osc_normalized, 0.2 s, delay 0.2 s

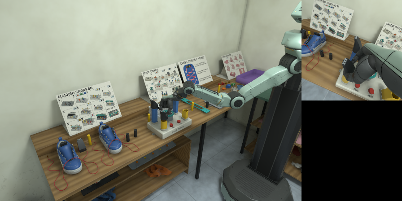R 717 -489 201, 34 0 -94, -1 -100 0, 23, tips 19 26 148, 20 82 150, 8 53 77, -13 51 68. Base. Camera 1539 422 952, -54 -70 -47, -79 62 -1

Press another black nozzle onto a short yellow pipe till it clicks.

[0.001, 0.002, -0.037, 0.000, 0.000, 0.000, 0.88, 0.000, 0.000, 0.000, 0.000, 0.000, 0.000, 0.000, 0.000, 0.000, 0.000, 0.000, 0.000, 0.000, 0.000, 0.000]
